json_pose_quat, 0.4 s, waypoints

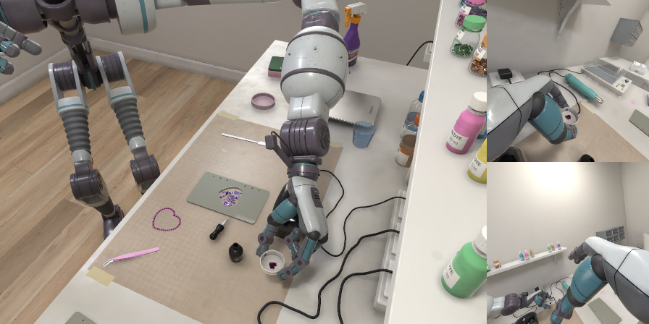R 614 -26 440, 29 76 -58, 92 -7 38, 119, tips 21 -14 152, 30 130 154, 6 130 155. L 872 297 65, 20 -68 -71, -96 -29 1, 24, tips 22 -27 153, 22 -88 154, 9 -56 79. Camera 1212 105 700, -67 25 -69, 35 94 0
{"right": {"position": [0.614, -0.026, 0.440], "rotation": [0.161, -0.590, -0.665, -0.430], "gripper": 0.119, "thumb": [0.021, -0.014, 0.152], "index": [0.030, 0.130, 0.154], "middle": [0.006, 0.130, 0.155]}, "left": {"position": [0.872, 0.297, 0.065], "rotation": [0.231, 0.743, -0.549, 0.306], "gripper": 0.024, "thumb": [0.022, -0.027, 0.153], "index": [0.022, -0.088, 0.154], "middle": [0.009, -0.056, 0.079]}}

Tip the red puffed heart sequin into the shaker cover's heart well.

{"left": {"position": [0.817, 0.301, 0.089], "rotation": [0.200, 0.735, -0.618, 0.195], "gripper": 0.009, "thumb": [0.022, -0.038, 0.151], "index": [0.024, -0.077, 0.153], "middle": [0.009, -0.055, 0.079]}}
